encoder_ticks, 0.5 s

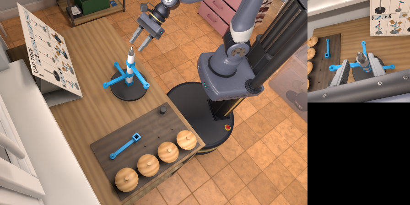R joints 14 16 100 50 39 103, 546 -7 298, 62 35 -70, 50 -87 1, 45. Torso joints 457. Base. Camera 707 644 1005, -21 -45 -87, -97 20 13
2204,2228,3191,2622,2494,3217,45,457,0,0,2048

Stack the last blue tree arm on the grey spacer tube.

2136,2284,3003,2547,2752,3171,41,457,0,0,2048
